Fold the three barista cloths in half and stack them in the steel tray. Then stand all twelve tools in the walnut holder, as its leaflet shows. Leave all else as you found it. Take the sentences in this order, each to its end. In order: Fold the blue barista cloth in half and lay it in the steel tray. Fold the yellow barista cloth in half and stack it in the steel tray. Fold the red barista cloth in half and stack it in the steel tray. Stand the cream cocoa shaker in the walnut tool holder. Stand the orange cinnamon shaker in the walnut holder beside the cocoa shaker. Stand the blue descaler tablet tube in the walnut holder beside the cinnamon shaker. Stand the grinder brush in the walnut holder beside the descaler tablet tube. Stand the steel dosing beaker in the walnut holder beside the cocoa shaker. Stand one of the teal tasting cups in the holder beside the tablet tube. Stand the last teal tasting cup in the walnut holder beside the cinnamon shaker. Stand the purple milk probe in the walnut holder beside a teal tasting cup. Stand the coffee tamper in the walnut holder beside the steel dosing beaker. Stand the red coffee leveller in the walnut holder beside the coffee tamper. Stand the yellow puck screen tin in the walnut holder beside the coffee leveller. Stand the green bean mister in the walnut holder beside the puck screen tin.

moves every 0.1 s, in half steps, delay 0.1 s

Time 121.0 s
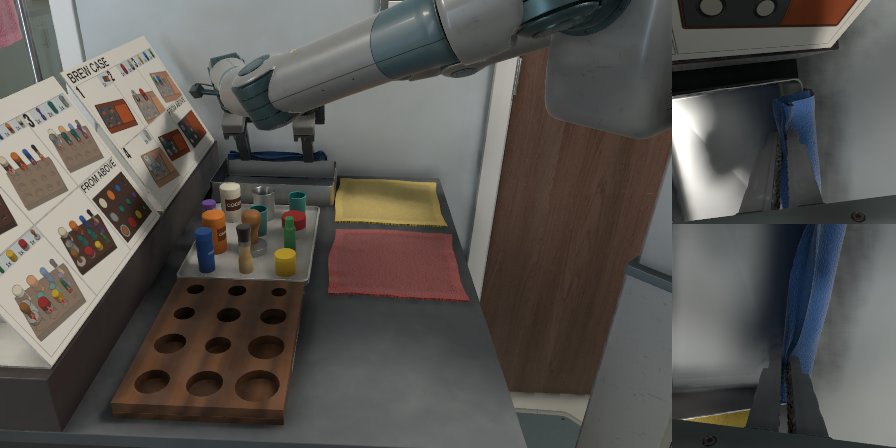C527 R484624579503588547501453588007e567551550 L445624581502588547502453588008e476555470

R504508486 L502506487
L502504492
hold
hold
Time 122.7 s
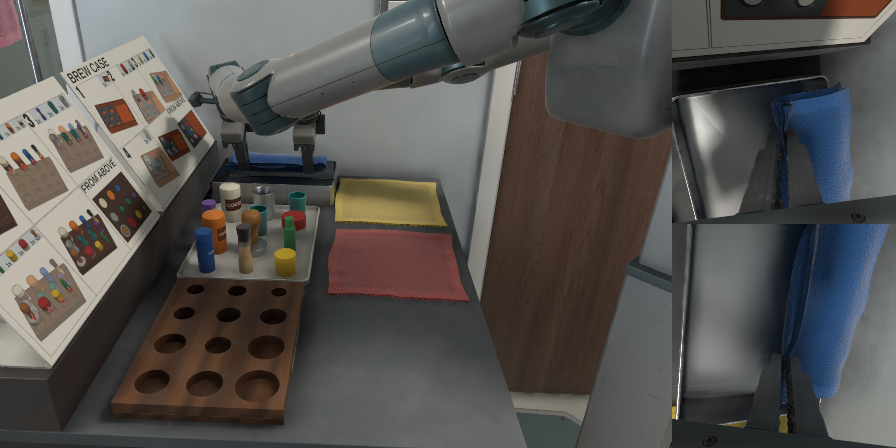C527 R484630573503590543502457590007e567553546 L444629576503590543501457590008e475556468

R504522475494500501500 L503522473496500500500
R503520473494500501500 L503520473494500501500e498500496
R504516470494500501500 L502518471494500501500
R502516467492500502500 L501514470491500500500
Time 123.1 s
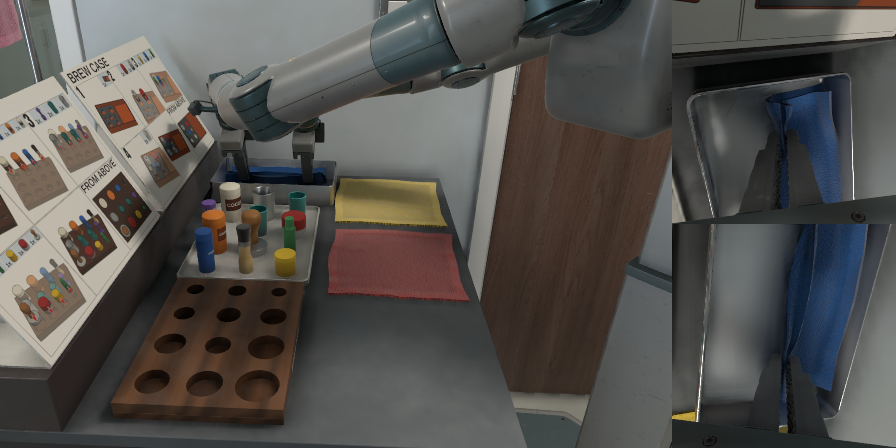C527 R484634569502591540502460591007e567555544 L444634571502591540501459591008e475557466

R502512467492500502500 L500512468491500500500
R503510469491500500500 L501510470
R503508473 L503508473494502501500
R504506477496500500500e491494487 L503506476494500501500
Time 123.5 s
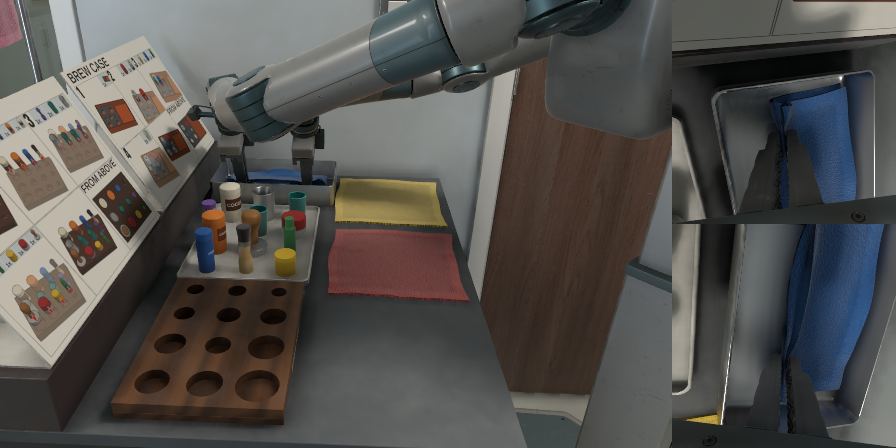C527 R484637563502593536502464593007e567557542 L444637566502593537502463593008e474558463

R504504482496500500500 L503504480
R505502488 L503504485496500500500
R505500493
hold
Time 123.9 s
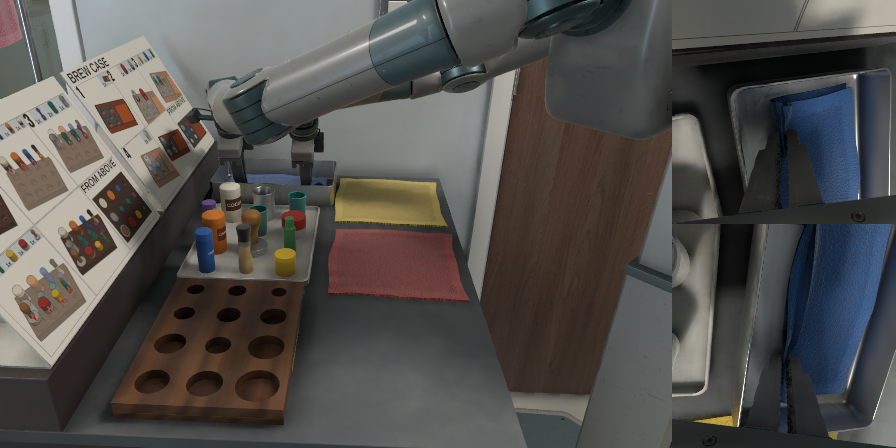C527 R484638561502594535502465594007e566556542 L444638563502594534502466594008e474558462

R505498497498500501500
hold
hold
hold
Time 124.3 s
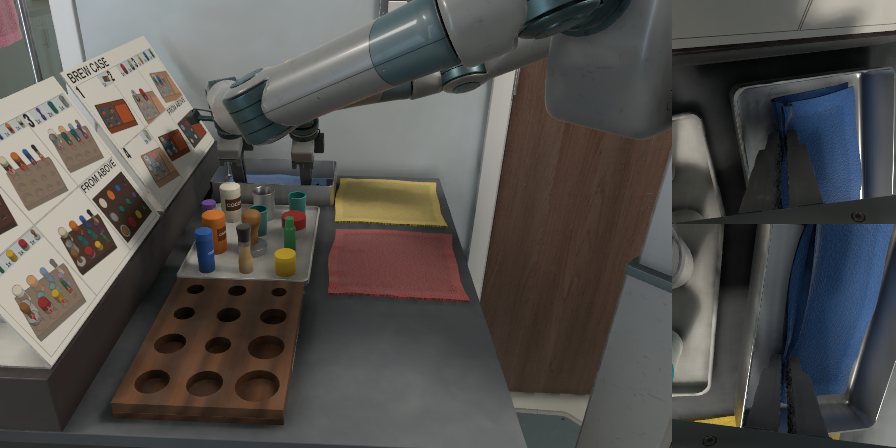C527 R484638561502594534502466594007e567557542 L444638563502594534502466594008e474558462

R504496500500500500513 L502496499500500500512
R504494498
R503490496 L503490496
R503482494 L503482494
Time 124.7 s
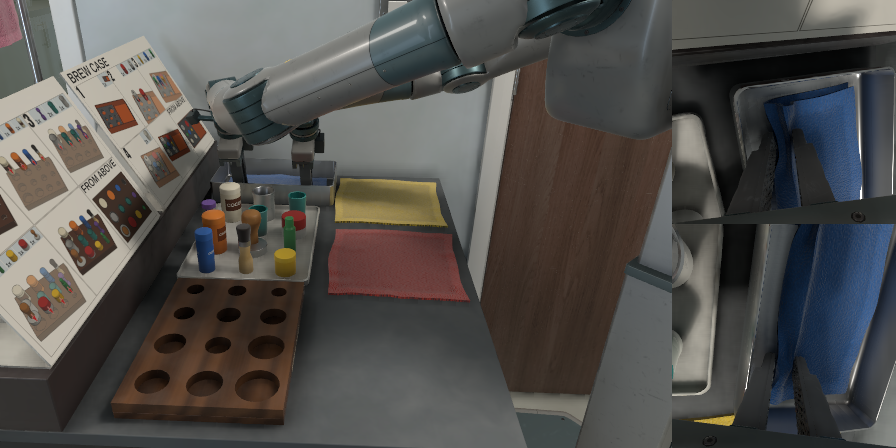C527 R484638561502594534502466594020e567556542 L444638563502594534502466594020e474558462

R505472488 L504472486
R505462484 L502462483500500500503
R504454482 L504454482
R502446483500500500507 L502446483500500500504
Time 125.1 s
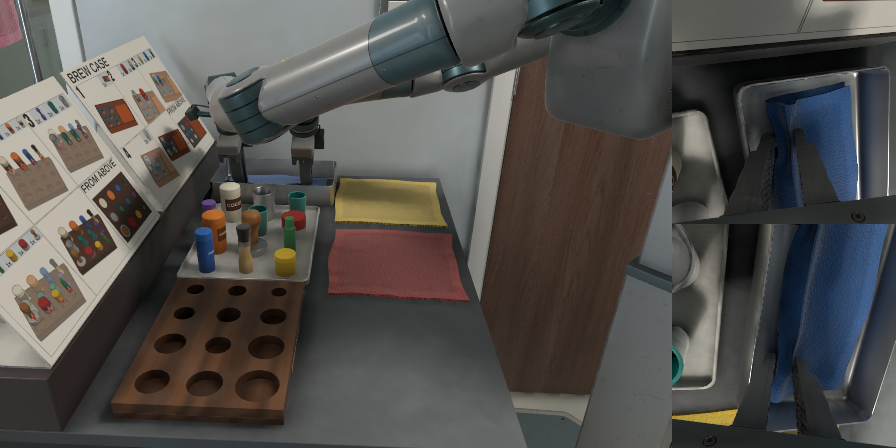C527 R484633559502594534502466594020e567556544 L444633561502594534502466594023e471556458

R505444488 L502442487
R504442491500500500504 L501440490500500500505
R503442494 L503440494
R503440494500500500504 L503442494500500500504
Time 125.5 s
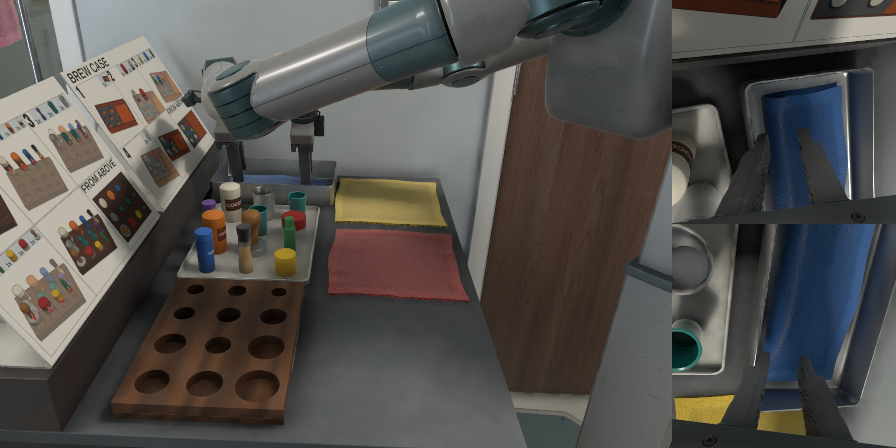C527 R484624557502594534502466594032e567553547 L444624559502594534502466594032e469552455

R503442494 L502444492
R503446494500500500503 L503446494500500500503
R503454494 L503452494
R504460495 L504460495
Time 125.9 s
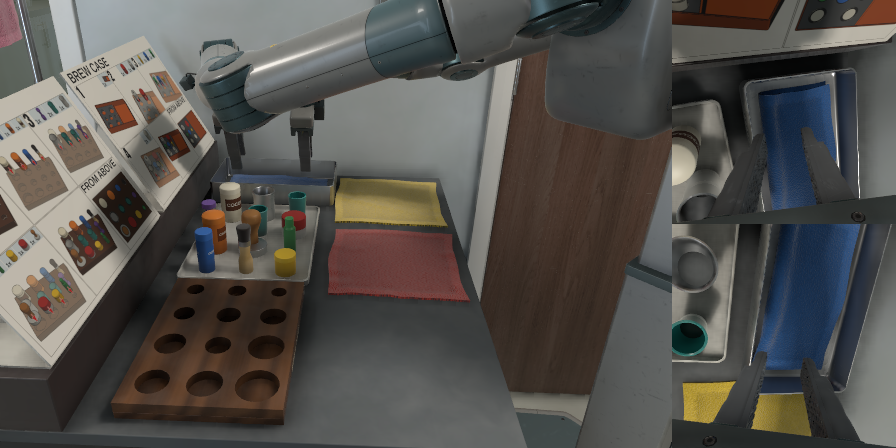C527 R484615556502594534502466594039e567550549 L444615558502594534502465594039e467549453

R505470497 L503468496
R504476498 L504476498
L502484499
hold
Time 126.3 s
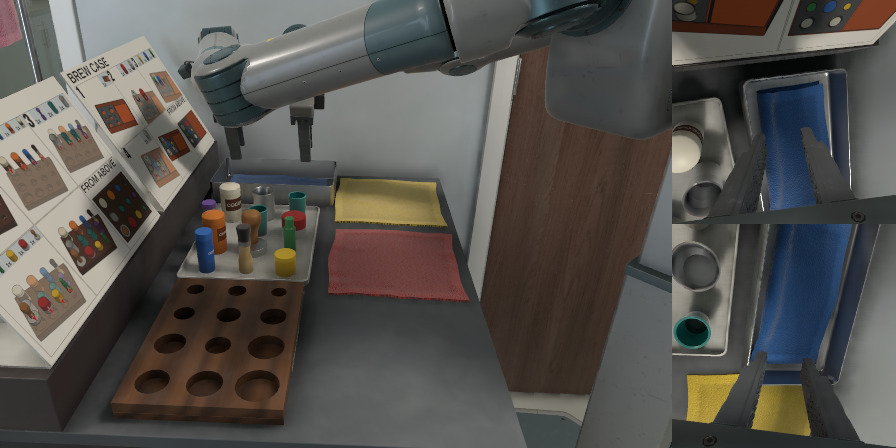C527 R484611555502594534502466594039e567549550 L444611558502594534502466594039e466547452

hold
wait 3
R504496500
R504490498e494484497 L504490498e501490506
R504478500e494472497 L504478498e501478506
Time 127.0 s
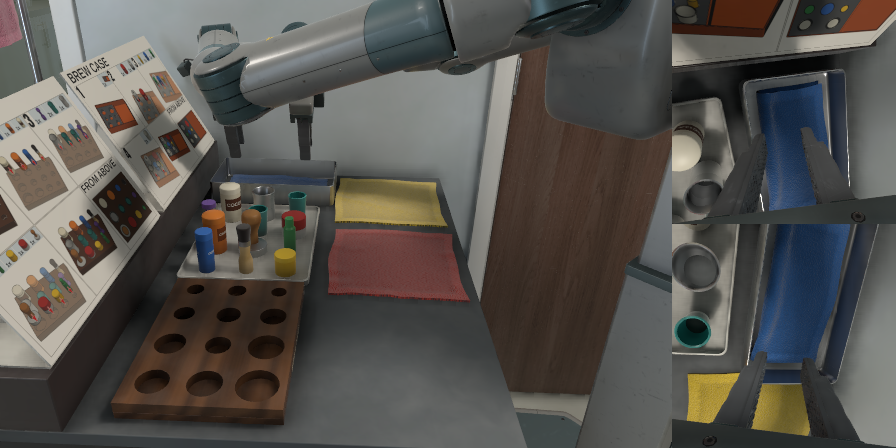C527 R484610555502594534502466594039e567548550 L444610558502594534502466594039e466547452

R504462500e494456494 L504462498e501462506
R504448500e494446494 L504448498e502450508
R504436500e494436494 L504434500e501440506
R504428500e494432497 L504426500e499436507
